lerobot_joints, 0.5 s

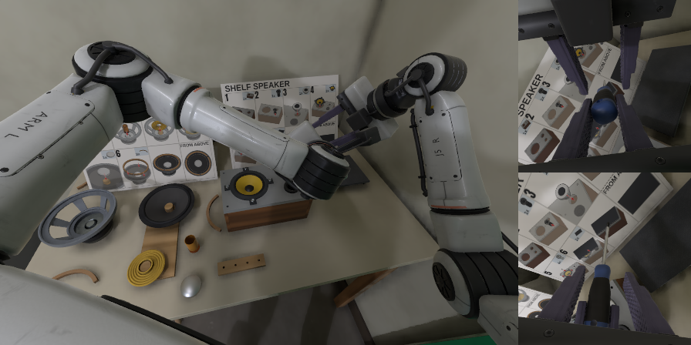R joints 57 0 -22 78 -140 94 58, 632 2 215, 37 51 -78, -28 -74 -62, 57. L joints 97 13 -107 108 -150 88 64, 587 19 219, 89 5 -45, -27 -74 -62, 33. Torso joints 365. Base. Head 18 46. Camera 147 25 536, 66 22 -72, 31 -95 0
{"right_j1.pos": 57.0, "right_j2.pos": 0.4, "right_j3.pos": -21.7, "right_j4.pos": 77.7, "right_j5.pos": -139.6, "right_j6.pos": 93.9, "right_j7.pos": 58.2, "right_grip.pos": 44, "left_j1.pos": 97.2, "left_j2.pos": 13.3, "left_j3.pos": -107.1, "left_j4.pos": 108.0, "left_j5.pos": -150.3, "left_j6.pos": 88.3, "left_j7.pos": 64.3, "left_grip.pos": 26, "t1.pos": 365.4, "forward.pos": 0.0, "left.pos": 0.0, "turn_left.pos": 0.0, "pan.pos": 18.2, "tilt.pos": 45.9}

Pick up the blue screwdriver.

{"right_j1.pos": 61.1, "right_j2.pos": 2.3, "right_j3.pos": -19.9, "right_j4.pos": 74.4, "right_j5.pos": -137.1, "right_j6.pos": 95.5, "right_j7.pos": 56.1, "right_grip.pos": 44, "left_j1.pos": 97.5, "left_j2.pos": 14.5, "left_j3.pos": -107.0, "left_j4.pos": 112.1, "left_j5.pos": -150.5, "left_j6.pos": 90.8, "left_j7.pos": 65.6, "left_grip.pos": 1, "t1.pos": 365.4, "forward.pos": 0.0, "left.pos": -0.1, "turn_left.pos": 0.0, "pan.pos": 18.1, "tilt.pos": 45.9}
